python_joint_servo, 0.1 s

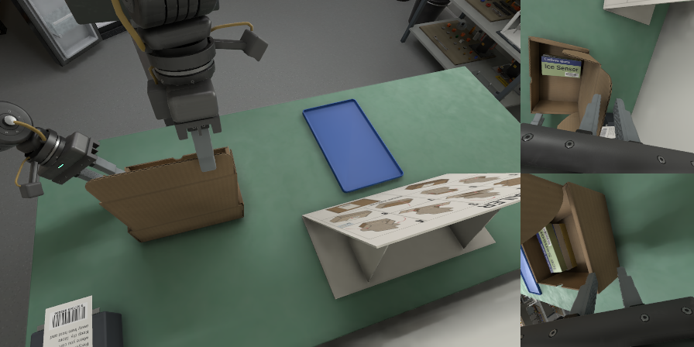R joints 96 41 -113 112 -37 1 -20, 514 -140 79, 13 53 -84, 2 -84 -54, 31. L joints 124 0 -120 69 -69 27 71, 649 70 301, 28 1 -96, 96 2 28, 21. Torso joints 744. Base. Camera 872 77 629, -47 16 -87, 25 97 4
right.servo_j([1.671, 0.713, -1.976, 1.951, -0.650, 0.019, -0.348])
right.gripper.move(0.031)
left.servo_j([2.170, 0.002, -2.094, 1.208, -1.196, 0.478, 1.232])
left.gripper.move(0.021)
torso.move(0.744)
base.move(0.000, 0.000, 0.000)

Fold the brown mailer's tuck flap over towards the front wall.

right.servo_j([1.664, 0.691, -1.986, 1.941, -0.662, 0.003, -0.342])
right.gripper.move(0.030)
left.servo_j([2.154, 0.025, -2.073, 1.269, -1.189, 0.432, 1.268])
left.gripper.move(0.015)
